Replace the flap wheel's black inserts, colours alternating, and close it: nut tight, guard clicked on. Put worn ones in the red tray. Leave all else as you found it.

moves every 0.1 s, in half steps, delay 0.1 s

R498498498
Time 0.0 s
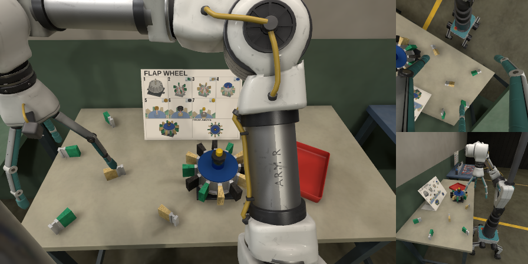C544 R434602329500600500400500495175t500404700i583548700m417548700e523533327

R521506510500502500500t500506500i495497500m505497500
R558518532500504500500t500512500i490494500m510494500
R588526551500504500500t500512500i490494500m510494500
R604530558500506500500t500511500i491495500m509495500
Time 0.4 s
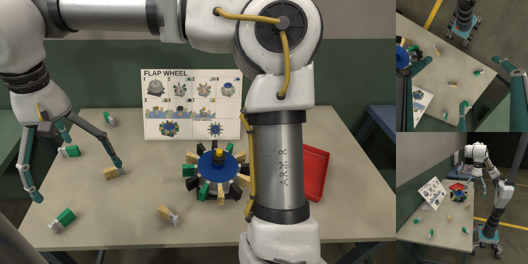C544 R440604333500600500400500497161t500413700i575543700m425543700e527534328

R606530558500506500500t500511500i490495500m510495500
R604532556500506498500t500511500i490495500m510495500
R602532556500506498500t500511500i491495500m509495500
R602532558500506498500t500511500i491494500m509494500
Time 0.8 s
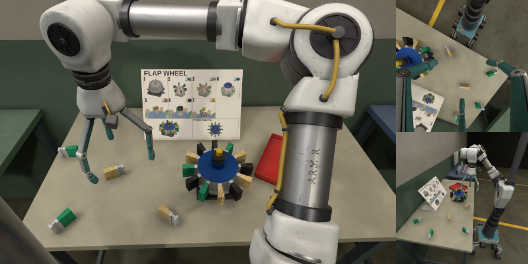C544 R459610344499600500400499500133t500427700i563537700m437537700e546539331

R602530558500506498500t500511500i491494500m509494500
R604530558500506498500t500511500i490494500m510494500
R604530558500506498500t500511500i490494500m510495500
R602532558500506498500t500511500i490494500m510494500
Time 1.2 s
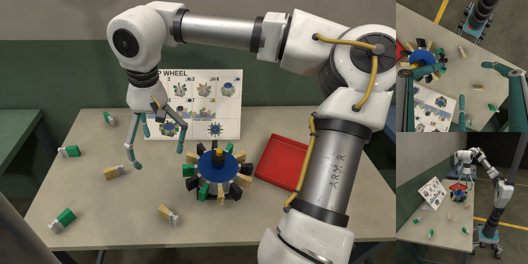C544 R476615353499600500400499504109t500440700i553531700m447531700e562546332

R602532558500506498500t500511500i490494500m510494500
R602532558502506498500t500512500i490494500m510494500e576540482
R604530558502506498500t500512500i490494500m510494500e572540479
R604530558502506498500t500512500i489494500m510494500e568542479
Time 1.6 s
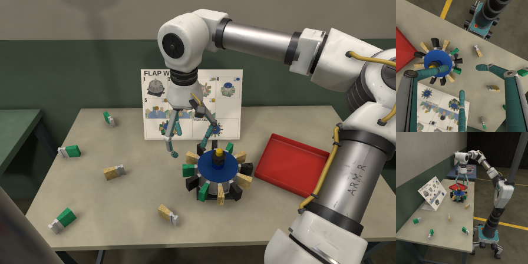C544 R498622366500600500400500508076t500457700i539522700m461522700e577553330

R604530558500506498500t500512500i489494500m511494500e562542481
R602530558500506500500t500513500i489494500m511494500e556542480
R579522544t500506500i490494500m511494500
R544512523t500506500i495497500m505497500
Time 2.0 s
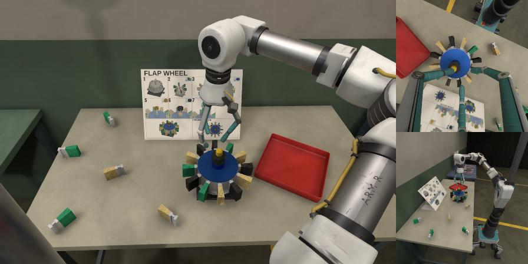C544 R517628377499600500401499511045t500473700i526515700m474515700e588561326

Rt500502499i498499499
Rt500508498i493496498m506496498
Rt500501500i498499500m502499500
hold
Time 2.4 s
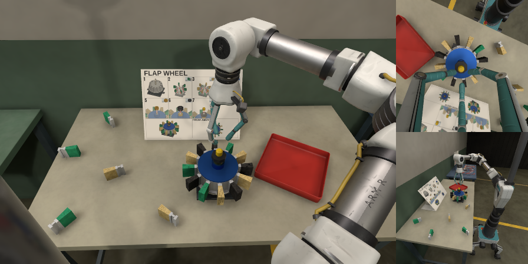C544 R520629379499600500401499512030t500479698i519511699m481511699e591563325

hold
hold
R494494496
hold
hold
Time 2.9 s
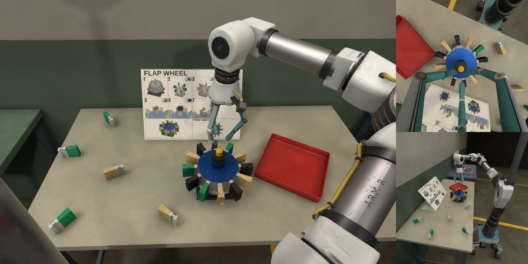C544 R520629378500600500401500512033t500477700i520511700m480511700e591563325

hold
R498504498500502500500
R502536500500508498500
R506568502500514498500
R506576500500514500500
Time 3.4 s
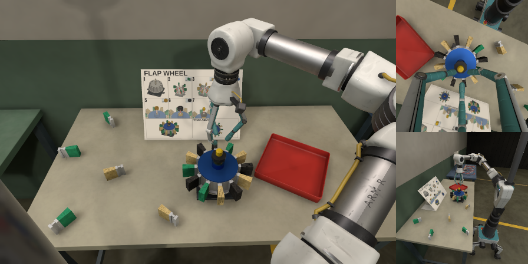C544 R520631379500600500401500513033t500477700i520511700m480511700e591563325

R504564500
R500548498
R498540496
R496526498
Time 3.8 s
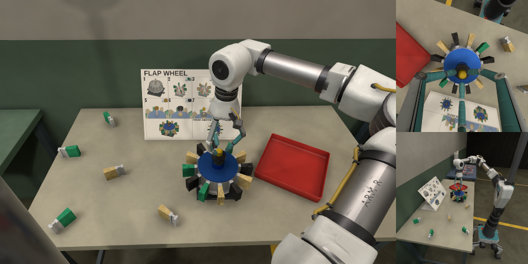C544 R521643379500600500402500519033t500477700i520511700m480511700e593568326

hold
hold
hold
Rt500503500i497499500m503498500
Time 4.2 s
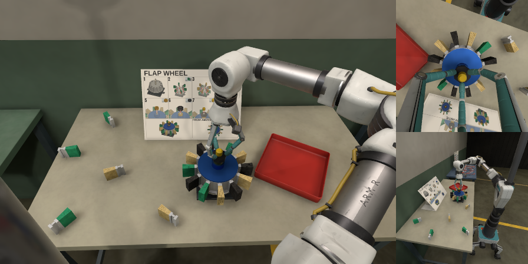C544 R521647379500600500402500519033t500477700i520511700m480511700e593569327

Rt500505500i496498500m505497500
Rt500505500i496497500
Rt500505500i496497500m505497500
Rt500505500i496497500m504497500
Rt500503499i496498499m504498499
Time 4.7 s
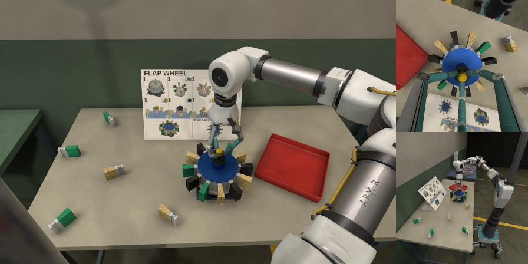C544 R521647379500600500402500519022t500483700i515509700m485508700e593569327

Rt500510496i486492494m513492494
Rt500514495i482490492m518490492
hold
Rt500514495i480490492m519489492
Rt500514495
R498494498
R498490498i479490492m519488491
R498486498
R498482498t500516494i476489490m522486490
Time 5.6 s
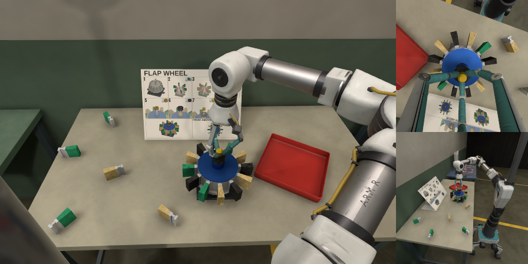C544 R521647379500600500402500519016t500486698i513507699m488507699e593569327

R498478498t500518493i474487488m525485488
R498478498t500515495i478490491m522487490e498490496
R498474498t500513495i481491492m520488491
R496468496i480490492
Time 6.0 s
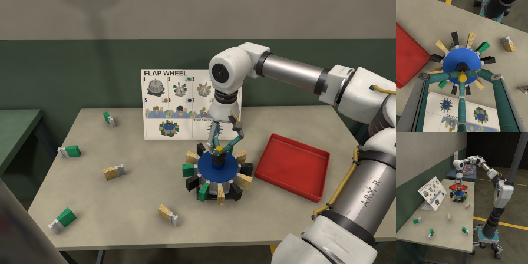C544 R521644379500600500402500519015t500487698i513507699m488507699e593568326

R496476496m521488491
Rt500514495i479489491m522488490
Rt500515495i478489491m523487490
hold
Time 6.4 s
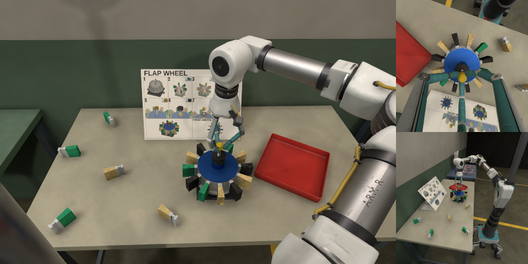C544 R521640379500600500402500519015t500487698i513507699m488507699e592566326

hold
R525502464t500512496i481491492m520489491
R551508428t500510497i483492494m517490493
R571524405t500509498i485493495m515491494
